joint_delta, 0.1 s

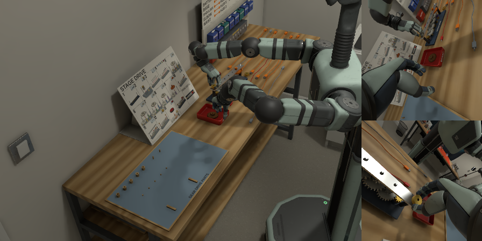R joints 98 8 -2 25 49 -115 157, 538 -300 103, 0 0 -100, -79 61 0, 21, tips 11 22 104, 20 56 105, 5 55 106, -8 36 47. L joints 110 24 73 100 42 -6 -71, 497 -23 139, 0 0 -100, -45 89 0, 40, tips 13 -13 105, 20 -65 105, 6 -66 106, -9 -34 55. Torso joints 744. Base. Camera 479 1378 1203, 11 -78 -62, -99 -9 -7

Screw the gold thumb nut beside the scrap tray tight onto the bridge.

R510473456528405514451502t500499500i500501500m500501500r500500500 L500500500500500500500501t500501500i500500500m500500500r500500500 B500500500
